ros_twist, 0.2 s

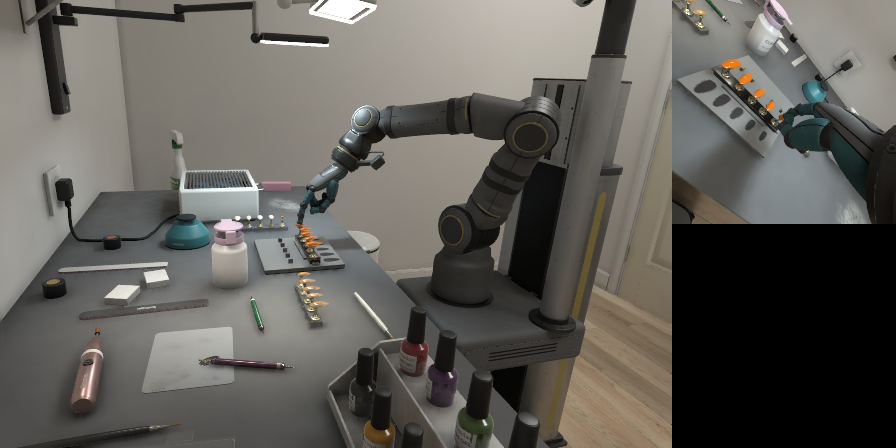R 369 -71 806, -5 0 -100, 100 0 -5, 0, tips 27 66 79, 24 93 102, 5 34 54. Base. Camera 611 813 1093, -28 -91 -31, -96 28 4

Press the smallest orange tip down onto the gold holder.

twist: {linear: {x: -0.002, y: 0.001, z: 0.000}, angular: {x: 0.01, y: 0.03, z: 0.00}}
gripper: {position: 0.000}
thumb: {thumb_x: 0.000, thumb_y: 0.000, thumb_z: 0.000}
index: {index_x: 0.000, index_y: 0.000, index_z: 0.000}
middle: {middle_x: 0.000, middle_y: 0.000, middle_z: 0.000}
cmd_vel: {linear: {x: 0.000, y: 0.000}, angular: {z: 0.00}}
